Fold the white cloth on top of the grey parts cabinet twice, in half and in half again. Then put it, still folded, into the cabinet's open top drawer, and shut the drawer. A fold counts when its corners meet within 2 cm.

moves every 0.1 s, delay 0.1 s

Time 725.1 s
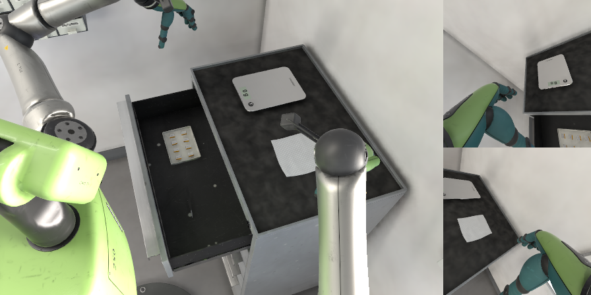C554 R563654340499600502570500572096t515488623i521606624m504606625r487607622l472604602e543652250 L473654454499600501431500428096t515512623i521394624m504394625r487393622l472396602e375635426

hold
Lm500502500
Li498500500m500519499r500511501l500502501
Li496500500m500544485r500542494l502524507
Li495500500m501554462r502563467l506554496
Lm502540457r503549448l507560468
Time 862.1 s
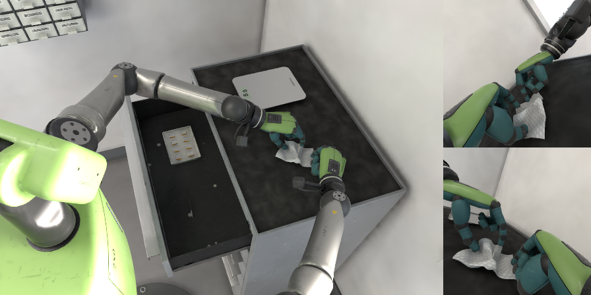C554 R574719396484575564537444574000t521544580i517548624m506543574r490540566l478538560e535676275 L559715403547588496412547508023t515479624i515427626m506456574r490460566l479460559e433680435

L494502499
L491501499
Ri500497499 L488501498t501502500
Ri501496498 L487501497
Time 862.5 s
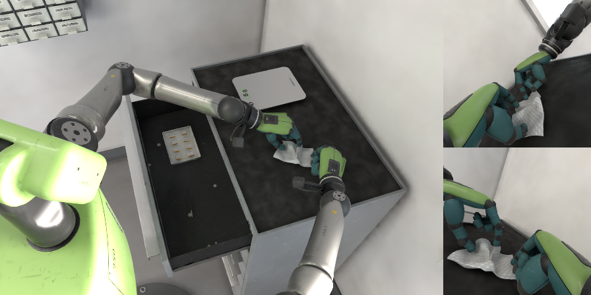C554 R574719396484575564537444574000t521544580i517547624m506543574r490540566l478538560e535676275 L556715402547588497412547508021t515478624i515427626m506456574r490460566l479460559e431680436

Ri501495498 L487501495t501503501
Ri501495498 L489501496t500504501
Ri501494498 L491502497
Ri501494498 L495502498t500505500
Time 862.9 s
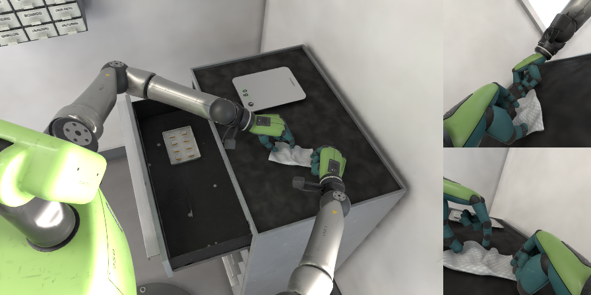C554 R574719396484575565537444574000t521544580i518545623m506543574r490540566l478538560e535676275 L550715400547588497412547508021t515477624i515427626m506456574r490460566l479460559e426680436

hold
Ri500497498
Ri500496498 Lt500506501
Ri500498499 L500500500
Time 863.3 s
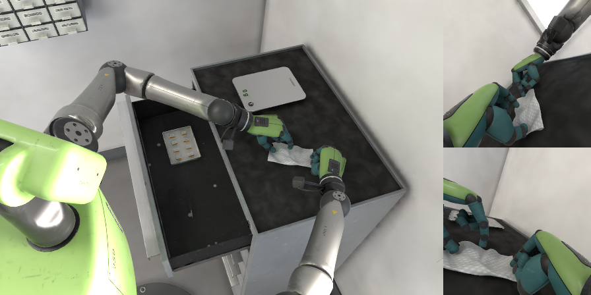C554 R574719396484575565537444574000t521544580i518543623m506543574r490540566l478538560e535676275 L549715400547588497412547508021t515478624i515427626m506456574r490460566l479460559e425680436

Ri500499499 L499496500
Ri500498499 L498491499
Ri500497499 L494486497
Ri501496498 L489483496t500498500
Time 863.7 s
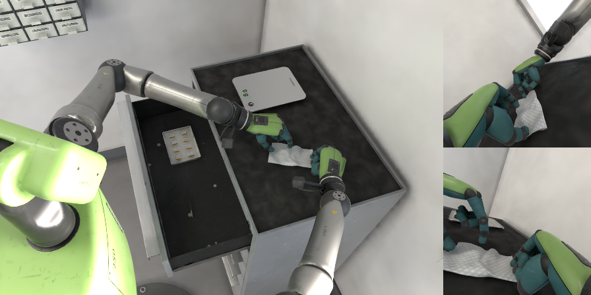C554 R574719396484575565537444574000t521544580i518543623m506543574r490540566l478538560e535676275 L549713399547588496412547508026t515483625i515427626m506456574r490460566l479460559e425679437

Ri500498499 L484485497t500497500
Ri500499499 L482489498
Ri500497499 L489495499t500498500
L497499500
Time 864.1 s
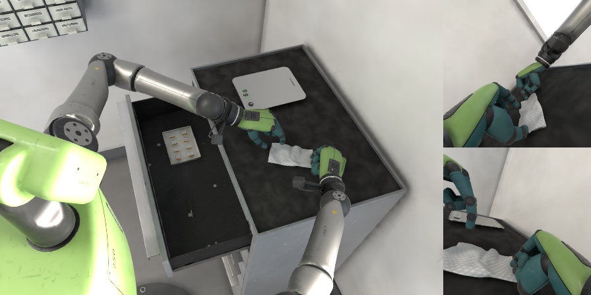C554 R574719396484575565537444574000t521544580i518543622m506543574r490540566l478538560e535676275 L542707398547588497412547508024t515481625i515427626m506456574r490460566l479460559e419674438

Ri501496498
Ri500499499
L500500501
Ri500497499 L497501509
L495502518
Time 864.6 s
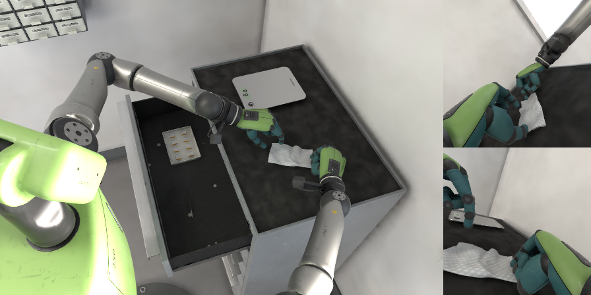C554 R574719396484575565537444574000t521544580i518543622m506543574r490540566l478538560e535676275 L542707398547588497412547508023t515480625i515427626m506456574r490460566l479460559e419673438

Ri501496498 L494503522
L495502520
Ri500500499 L497501512
hold
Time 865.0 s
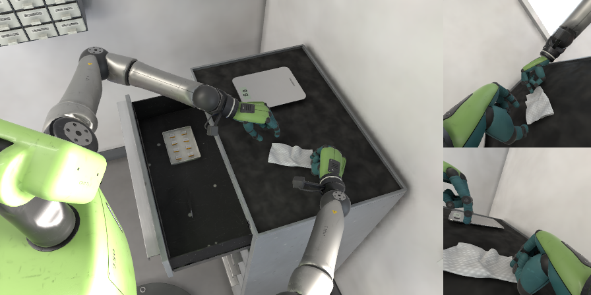C554 R574719396484575565537444574000t521544580i519542622m506543574r490540566l478538560e535676275 L539708407547588497412547508023t515480625i515427626m506456574r490460566l479460559e414669439

hold
Ri500498500
Ri500497499 L500501498
Ri500496499 L499504487500500497500
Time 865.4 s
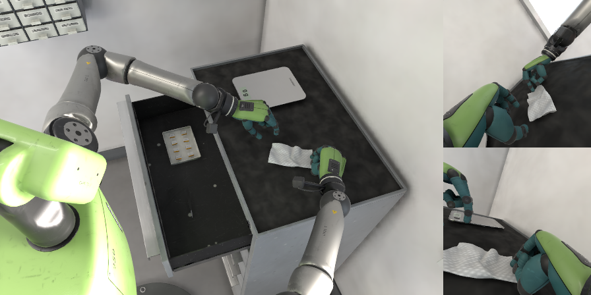C554 R574719395484575565537444574000t521544580i518542622m506543574r490540566l478538560e535676275 L539708407547588497412547508023t515480625i515427626m506456574r490460566l479460559e413668439

L499508476500500494500
L501511472499500494500
Ri501496497 L503514475499500495500
L506514484500500496500e507520495
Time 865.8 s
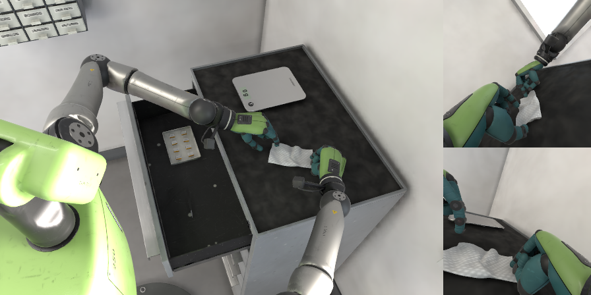C554 R574719395484575565537444574000t521543580i518542622m506543574r490540566l478538560e535676275 L539711398553585496416553508023t515480625i515427626m506456574r490460566l479460559e414675438

Ri500497498 L508511491e508515496
L509507496500500499500e508511497
R500502500 L508504498
Ri500497499 L508503499t500501500
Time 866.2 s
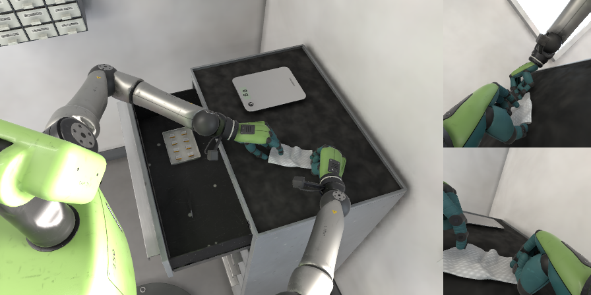C554 R574719396484575565537444574000t521544580i518541621m506543574r490540566l478538560e535676275 L542715394556583496418556508021t515478625i515427626m506456574r490460566l479460559e417682436

L509502500t500503500
L508501501
L506500501
Ri500498499 L506497500500500501500t500503500
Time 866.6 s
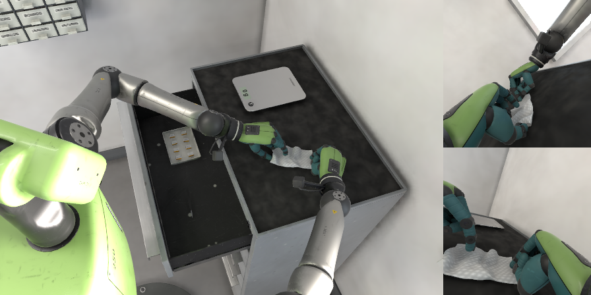C554 R574719396484575565537444574000t521544580i519540621m506543574r490540566l478538560e535676275 L546715394556583496418556508022t515478624i515427626m506456574r490460566l479460559e420684435

Ri500499499 L507494500500500502500
L508491500500500503500t500501500
L507492500501500504500t500499500
Ri500499500 L504495500
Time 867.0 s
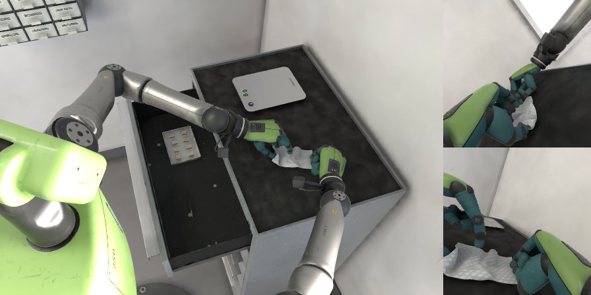C554 R574719396484575564537444574000t521544580i519541621m506543574r490540566l478538560e535676275 L549712394553585496416553508024t515481624i515427626m506456574r490460566l479460559e424682436

hold
hold
L496500501
L491501501
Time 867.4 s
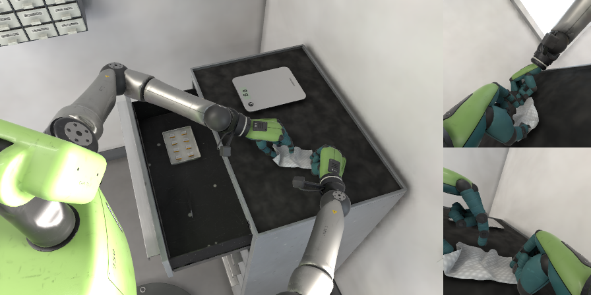C554 R574719396484575564537444574000t521544580i519540622m506543574r490540566l478538560e535676275 L549711394552586497415552508023t515480624i515427626m506456574r490460566l479460559e426681436

Ri499500500 L489503500
Ri500501500 L490503500
L494502500
Ri499502501
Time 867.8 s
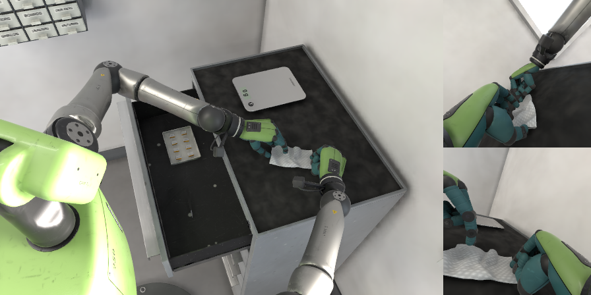C554 R574719396484575564537444574000t521544580i518541622m506543574r490540566l478538560e535676275 L544712394552586497415552508023t515480624i515427626m506456574r490460566l479460559e422680437

hold
hold
Ri499502500
hold
Ri499503500 L500501498500500504500
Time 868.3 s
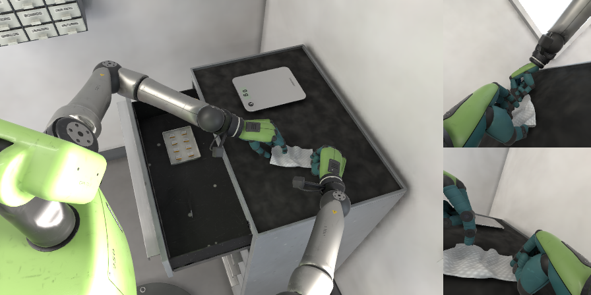C554 R574719395484575564537444574000t521544580i518544623m506543574r490540566l478538560e535676275 L544712394552586497415552508023t515480624i515427626m506456574r490460566l479460559e421680437

Ri500499500 L500503495501500509500
Ri500498500 L501505493501500513500
Ri501496499 L501506493501500515500
Ri500498499 L502506493501500515500
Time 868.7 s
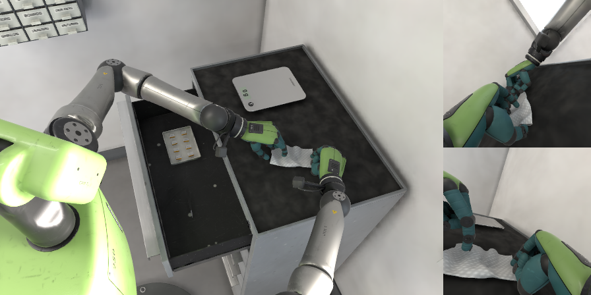C554 R574719395484575564537444574000t521544580i518545623m506543574r490540566l478538560e535676275 L544714392541591497409541508023t515480624i515427626m506456574r490460566l479460559e426678437

Ri500499499 L503508493501500513500
L503507495501500509500
Ri500497499
Ri501495498
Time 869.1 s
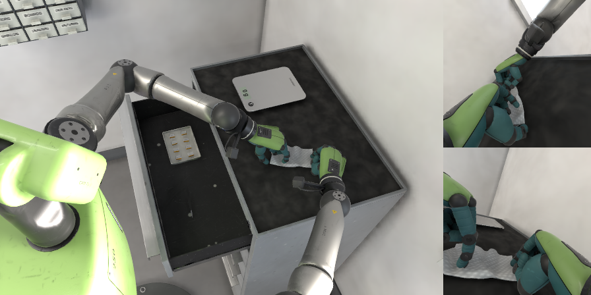C554 R574719396484575564537444574000t521544580i518545623m506543574r490540566l478538560e535676275 L545717389524597499403524509023t514479624i515427626m506456574r490460566l479460559e434678436

L501502500500500500500
Ri500497498
hold
L500502500t502501501
